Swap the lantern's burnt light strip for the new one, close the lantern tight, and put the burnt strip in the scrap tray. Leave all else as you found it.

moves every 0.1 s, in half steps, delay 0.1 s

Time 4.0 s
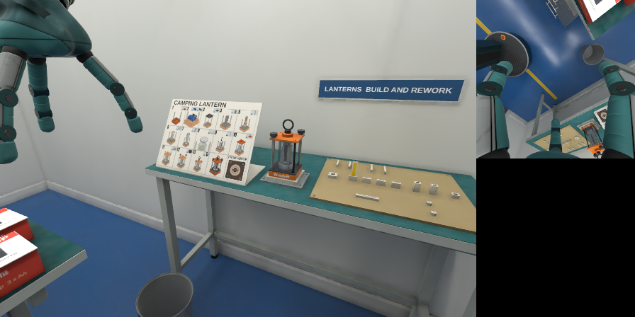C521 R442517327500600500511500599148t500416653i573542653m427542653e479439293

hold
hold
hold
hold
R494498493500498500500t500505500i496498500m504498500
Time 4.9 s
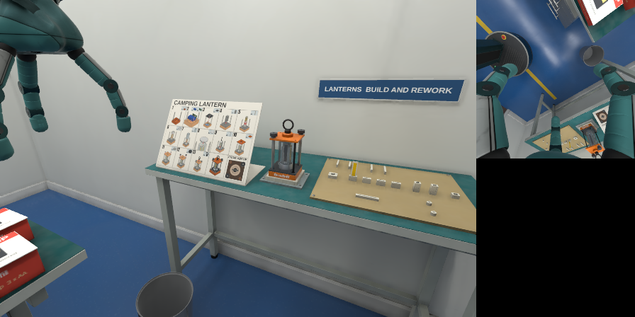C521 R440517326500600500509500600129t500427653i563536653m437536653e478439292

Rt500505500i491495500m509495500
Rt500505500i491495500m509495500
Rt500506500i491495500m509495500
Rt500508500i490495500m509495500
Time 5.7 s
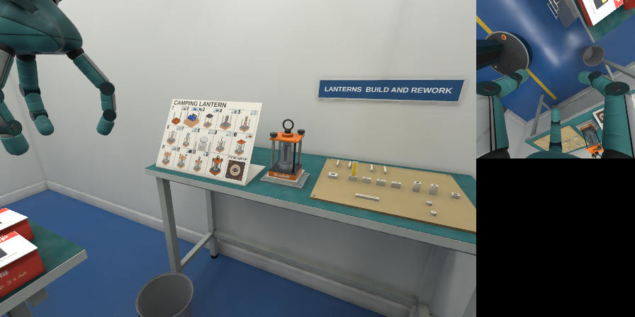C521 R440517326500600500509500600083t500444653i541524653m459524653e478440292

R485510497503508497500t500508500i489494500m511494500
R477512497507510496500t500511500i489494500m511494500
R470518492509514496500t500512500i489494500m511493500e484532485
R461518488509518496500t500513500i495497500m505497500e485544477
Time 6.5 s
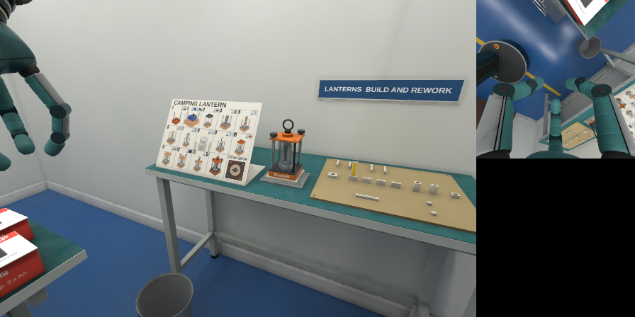C521 R427523322506599510531489594037t500471652i522513652m478513652e473457283

R454520449507530503500t500502500i497498499m503498499
R458518440503530503500t500515495i486492492m514492492
R460514431501530504500t500500501i505503502m496503502
R467512425499530506500t500497502
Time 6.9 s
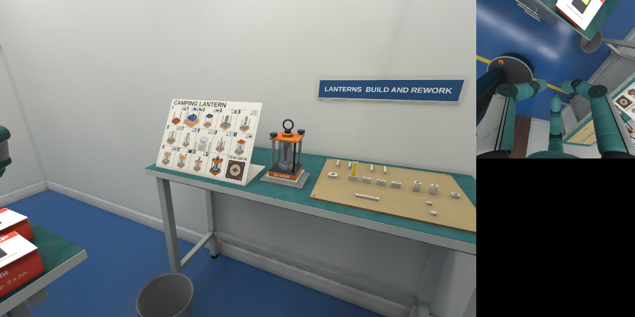C521 R418528310507599512551486585011t500482649i510506647m490506647e471471272

R472510420497528507500i512507505
R481506420495526507500
R485502421493524508500
R490502424491522506500
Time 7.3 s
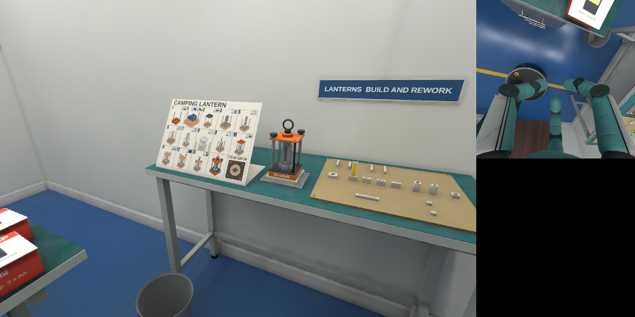C521 R412529293505600509568490573033t500475652i522513652m479512653e474484261

R493500432491518506500
R497498441491514506500
R500498451493512504500
R502498463495508503500
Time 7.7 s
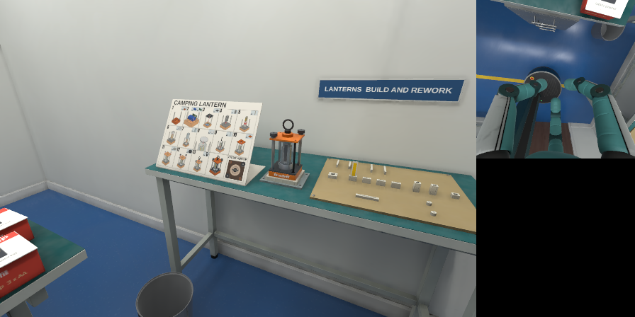C521 R410529278501600502577498564034t500475652i522513652m478512653e477491254

R501498477497504503500
R500500490498502500500
hold
hold
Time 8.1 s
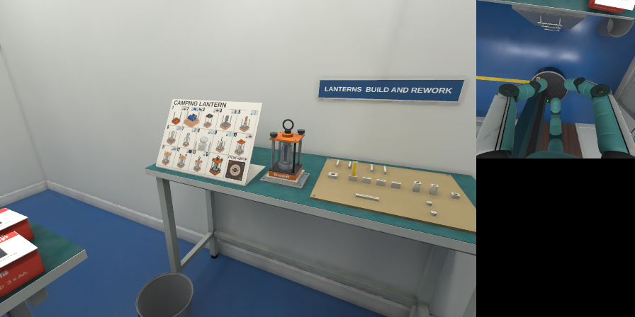C521 R411529274500600500579500561034t500475652i522513652m478512653e478493253

hold
hold
hold
B505500496
B513500490
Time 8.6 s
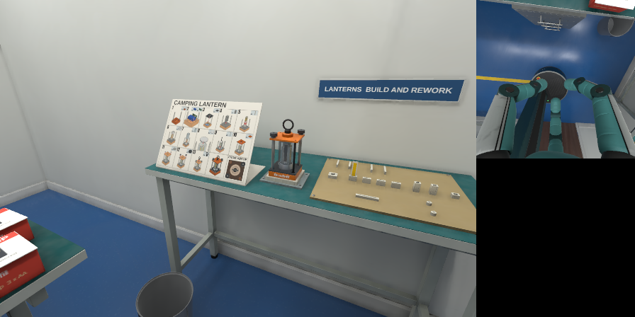C521 R411529274500600500579500561034t500475652i522513652m478512653e478493254

B522500483
B529499477
B537499471
R504500507 B545499467
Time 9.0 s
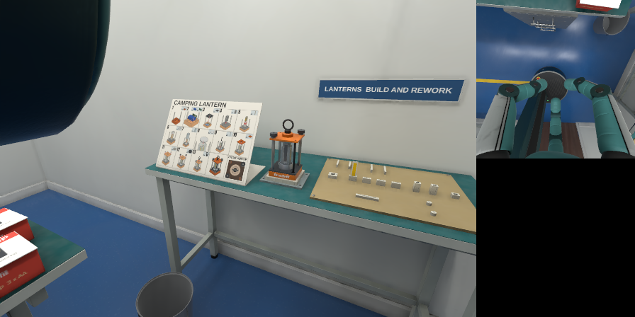C521 R416529290500600500582500557034t500475652i522513652m478512653e483493268

B551498462
B557498456
B561497453
B565497451
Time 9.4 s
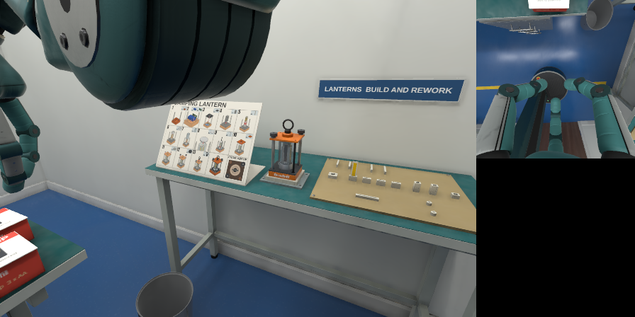C521 R431529325500600500588500547034t500475652i522513652m478512653e496493297

R503500503 B568497448
B571497448
B571496446
B571496446
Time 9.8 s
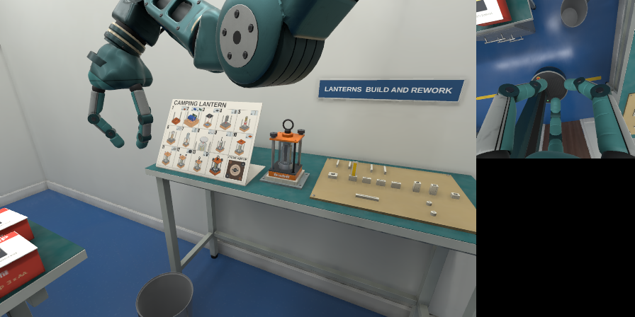C521 R457529368500600500595500532034t500475652i522513652m478512653e517493330

B570496448
B567497451
B564497453
B559497455
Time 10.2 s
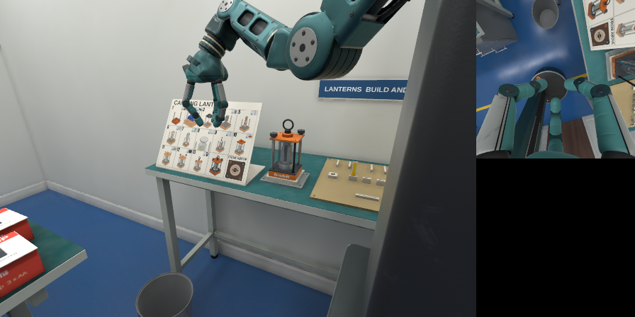C521 R490529406500600500599500517034t500475652i522513652m478512653e542493358

B554497459
B548498465
B542498471
B534499475
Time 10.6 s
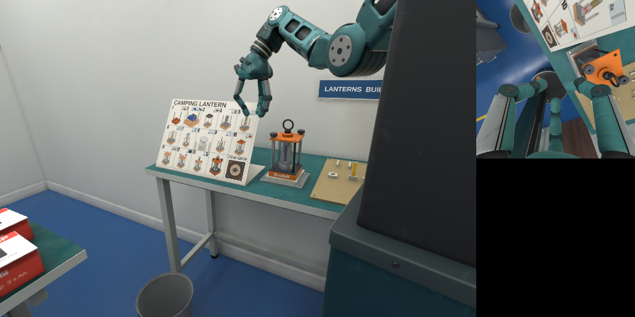C521 R519529431500600500600500505034t500475652i522513652m478512653e563493376

B526499481
R495498496 B518499487
R494498495 B510499492
hold
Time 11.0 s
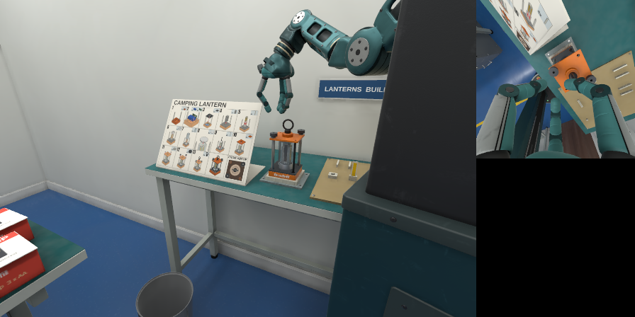C521 R532529442500600500600500499034t500475652i522513652m478512653e572493383

hold
hold
hold
hold
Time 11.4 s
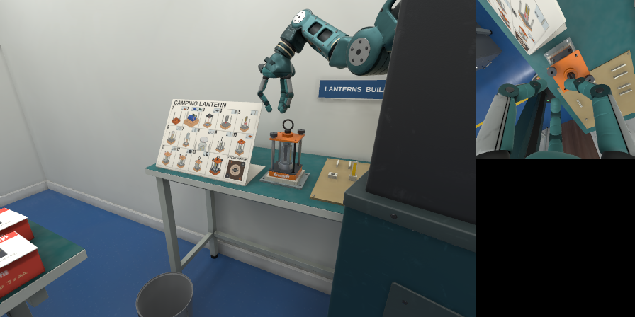C521 R532529441500600500600500500034t500475652i522513652m478512653e572493383

hold
hold
R498500499
hold
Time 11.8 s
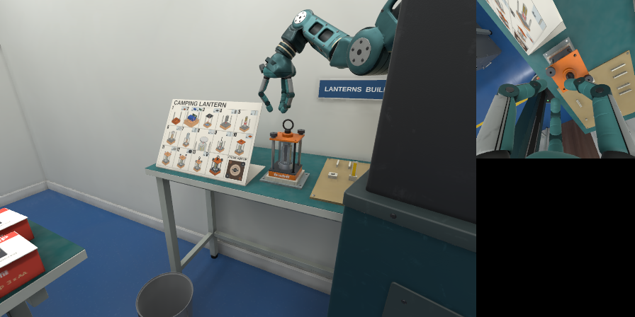C521 R532529442500600500600500499034t500475652i522513652m478512653e572493383

hold
B500500500 E507501
E528503
E560506
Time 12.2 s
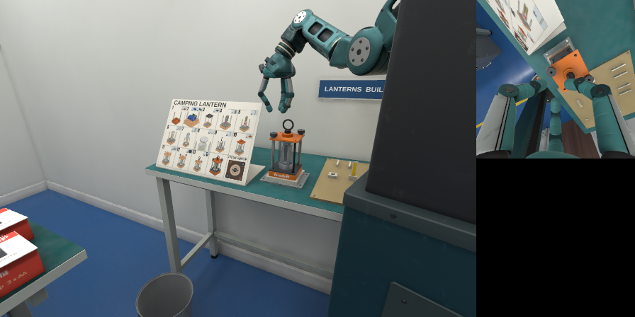C521 R532529441500600500600500499034t500475652i522513652m478512653e572493383

E594510
E621513
E638515
E641515
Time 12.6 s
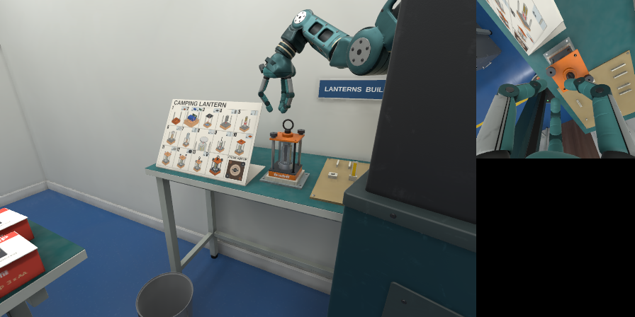C521 R532529441500600500600500499034t500475652i522513652m478512653e572493383

E632514
E609512
E576508
hold
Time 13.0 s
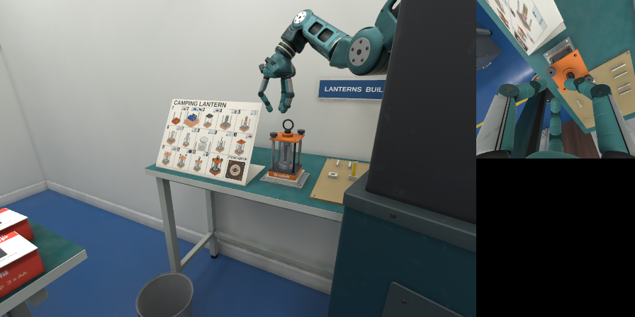C521 R532529441500600500600500499034t500475652i522513652m478512653e572493383

hold
hold
hold
hold
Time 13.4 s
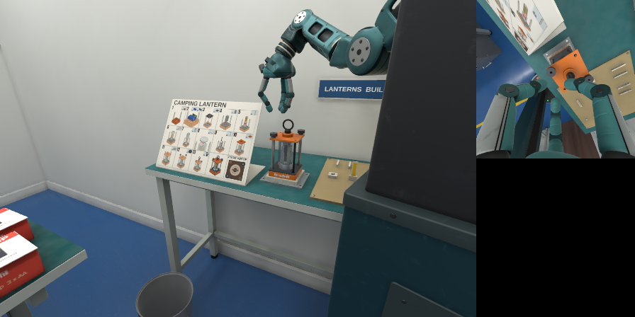C521 R532529441500600500600500499034t500475652i522513652m478512653e572493383

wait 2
R498514500t500505500i496498500m505497500
R494532499500502500500
R490552496500504500500t500505500i496498500m505497500
R489564496500504500500t500505500i496498500m504498500
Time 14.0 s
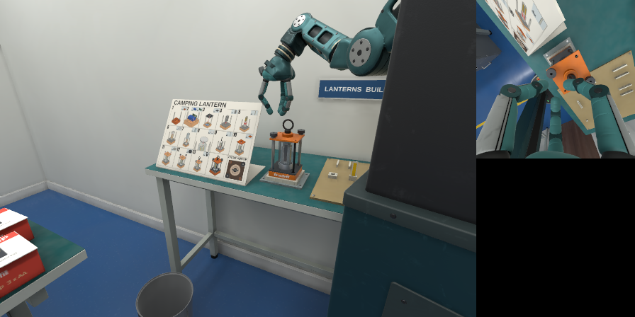C521 R531533441500600500600500498026t500479652i519511652m482510653e572494381

R490558496t500501500i498499500m501499500
R492542499500502500500t500508496i489494495m511493494
R496526499t500501500i498499500m501499500
R498512498t500505498i493496497m508496496
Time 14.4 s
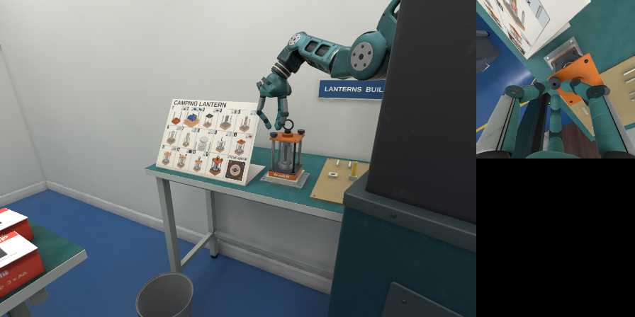C521 R529545441500600499600499496011t500485650i512507650m489506650e572495380

R500504500t500511495i487492492m514492492
R500500500t500498502i502501502m496502502
Rt500494503i507504504
Ri507504504
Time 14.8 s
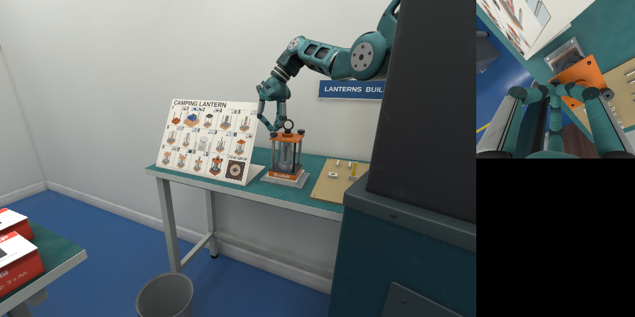C521 R529546441500600500600500496005t500488651i509505650m492505650e572495380

R500502500500498500500
R500512500500484500500
R500522500500464500500
R500516500500434500500
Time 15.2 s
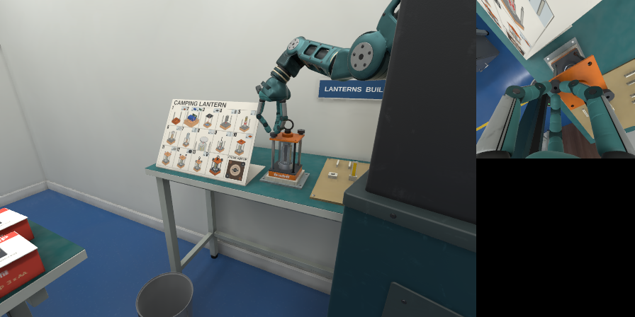C521 R529547441500600500600500505016t500483652i514508652m486508652e571493382

R500514500500406500500
R500514500498400500500
R500514500498406500500
R500508500498438500500t500500501
